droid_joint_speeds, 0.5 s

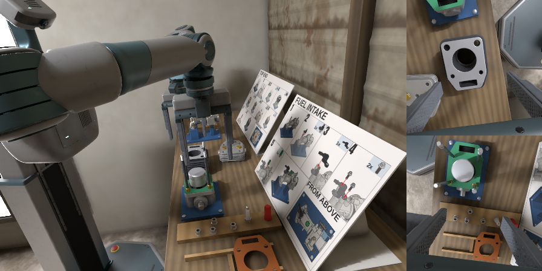R joints 105 33 -97 100 -77 89 -39, 606 -153 193, -1 1 -100, 97 25 -1, 98. L joints 108 33 -104 124 -80 78 8, 477 119 142, 0 0 -100, -99 -17 0, 116. Torso joints 682. Base. Camera 730 -701 493, -21 89 -39, 98 18 -13

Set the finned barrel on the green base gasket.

[-0.27, 0.13, -0.07, -0.48, -0.20, -0.14, -0.61, 0.23, -0.05, -0.08, -0.01, -0.11, -0.04, -0.02, -0.02, 0.09, 0.000, 0.000, 0.000, 0.000]
